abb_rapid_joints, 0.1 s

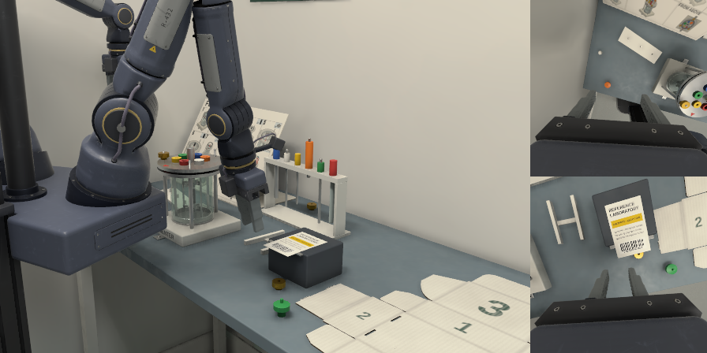R joints 54 10 -4 146 -141 5 111, 206 -388 892, 20 -10 -97, -49 -87 -1, 35. L joints -18 23 -9 95 -18 66 10, 462 185 1072, 0 0 -100, -13 -99 0, 82. Torso joints 567. Base. Camera -710 -932 1290, 84 47 -27, 49 -87 0
T_ROB_R: MoveAbsJ [53.7,9.7,-4.0,145.9,-141.3,4.6,110.9], vmax, fine, tool0;
T_ROB_R: g_MoveTo 35.3;
T_ROB_L: MoveAbsJ [-17.5,23.4,-8.8,95.3,-18.0,65.8,9.8], vmax, fine, tool0;
T_ROB_L: g_MoveTo 81.8;
Set_torso [566.7];
Set_base [0.0,0.0,0.0];

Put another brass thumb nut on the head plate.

T_ROB_R: MoveAbsJ [72.3,12.5,9.6,143.8,-155.2,5.1,115.8], vmax, fine, tool0;
T_ROB_L: MoveAbsJ [-17.5,23.4,-8.8,95.4,-18.1,65.7,9.8], vmax, fine, tool0;
